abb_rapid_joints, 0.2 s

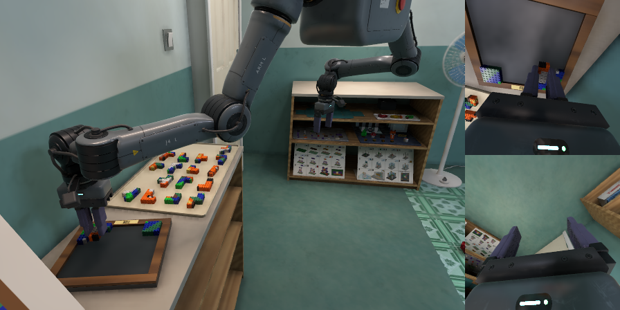R joints -18 43 0 107 -82 -50 96, 267 -379 29, 0 0 -100, 0 100 0, 94. L joints 8 21 79 70 -63 -95 -58, 217 698 61, 0 0 -100, 66 75 0, 19. Torso joints 502. Base. Camera -403 839 481, 67 -62 -40, -69 -72 -2
T_ROB_R: MoveAbsJ [-17.6,42.6,-0.4,107.0,-82.2,-49.6,95.8], vmax, fine, tool0;
T_ROB_R: g_MoveTo 94.0;
T_ROB_L: MoveAbsJ [8.3,21.1,79.0,70.0,-63.0,-94.8,-58.4], vmax, fine, tool0;
T_ROB_L: g_MoveTo 19.3;
Set_torso [502.0];
Set_base [0.0,0.0,0.0];

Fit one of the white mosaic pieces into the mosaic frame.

T_ROB_L: MoveAbsJ [7.1,21.4,77.6,68.9,-62.1,-92.8,-58.0], vmax, fine, tool0;
T_ROB_L: g_MoveTo 9.5;
